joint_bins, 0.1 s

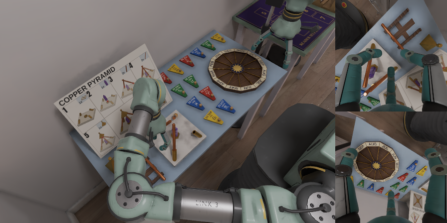R joints 112 57 -94 120 -113 119 113, 401 -274 246, 0 0 -100, 0 100 0, 142, tips 0 -82 147, 71 41 147, -71 41 147. L joints 95 49 -93 102 -134 130 85, 468 311 159, -13 19 -97, 20 97 16, 46, tips 0 31 147, 27 -15 147, -27 -16 147. Torso joints 298. Base. Camera 164 454 876, 43 -32 -84, -67 -74 -7

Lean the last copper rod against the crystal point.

128 128 128 128 128 128 128 255 128 128 128 128 128 128 128 128 128 113 137 137 131 130 112 139 83 128 128 128 128 128 128 128 128 128 128 128 128 128
